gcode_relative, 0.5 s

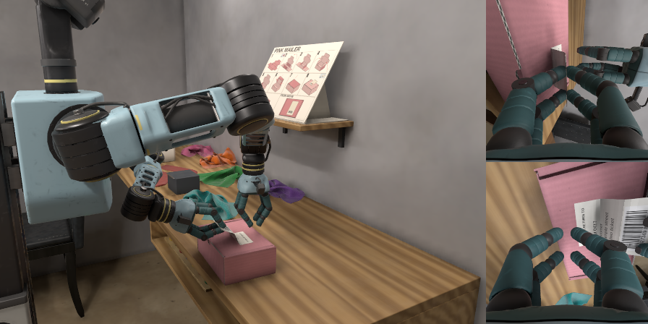R 498 -14 123, 0 0 -100, -96 27 0, 8, tips 19 -12 131, 19 12 131, -19 12 131, -19 -12 131. L 395 -6 125, 91 -12 -39, 39 -5 92, 0, tips 19 5 130, 19 -7 130, -19 -6 130, -19 5 130. Base. Camera 1 -881 528, 46 86 -24, 88 -47 0

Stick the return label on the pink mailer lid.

T1 G91 G1 X2.0 Y-3.4 Z-25.6 A-1.2 B-3.6 C11.1 S8.2
T2 G91 G1 X-0.1 Y-0.4 Z0.6
